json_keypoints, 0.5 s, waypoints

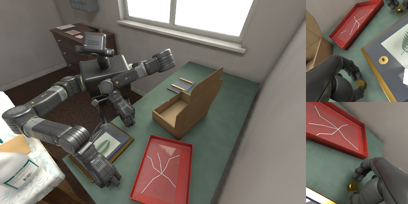R 676 -110 3, 0 0 -100, 87 49 0, 32, tips 15 23 124, 24 70 125, 6 71 125, -10 40 66, -22 39 59. L 433 19 3, 0 0 -100, -87 -49 0, 20, tips 16 -33 122, 23 -67 125, 6 -68 124, -10 -40 65, -21 -39 59. Base. Camera 934 -32 605, -67 28 -68, 40 92 -1
{"right": {"points": [675.5, -109.9, 122.6, 653.1, -122.6, 2.5, 698.7, -96.7, 2.7], "thumb": [15.1, 23.4, 124.4], "index": [23.5, 70.4, 125.4], "middle": [6.4, 71.3, 124.9], "ring": [-10.0, 40.3, 66.3], "little": [-21.7, 39.2, 59.1]}, "left": {"points": [433.4, 19.7, 122.9, 416.2, 9.5, 2.9, 450.8, 29.2, 2.9], "thumb": [15.6, -32.5, 122.2], "index": [23.3, -67.2, 124.6], "middle": [6.4, -67.6, 124.2], "ring": [-9.6, -40.3, 65.2], "little": [-21.3, -39.1, 59.0]}, "base": [0.0, 0.0, 0.000]}

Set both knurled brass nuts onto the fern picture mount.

{"right": {"points": [677.2, -109.6, 117.1, 654.3, -122.7, -3.0, 701.1, -96.1, -2.7], "thumb": [15.1, 22.7, 124.6], "index": [23.5, 70.7, 125.5], "middle": [6.4, 70.9, 125.4], "ring": [-10.1, 40.1, 66.2], "little": [-21.5, 39.2, 58.9]}, "left": {"points": [433.5, 20.1, 116.2, 409.3, 6.1, -3.7, 457.5, 33.6, -3.8], "thumb": [14.6, -21.3, 124.6], "index": [23.6, -70.4, 125.5], "middle": [6.3, -70.6, 125.1], "ring": [-9.4, -40.4, 66.0], "little": [-21.1, -39.0, 60.0]}}
